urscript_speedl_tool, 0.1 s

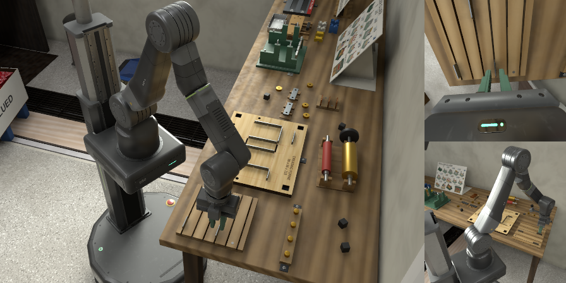R 18 994 728, 0 100 0, 95 0 -30, 18. Base. Camera 1039, 0 68 73, 100 0 0

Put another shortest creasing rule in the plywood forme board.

speedl(in_tool([0.001, -0.002, 0.023, 0.00, 0.00, 0.00]), a=5)
rq_move(214)
set_base([0.000, 0.000, 0.00])
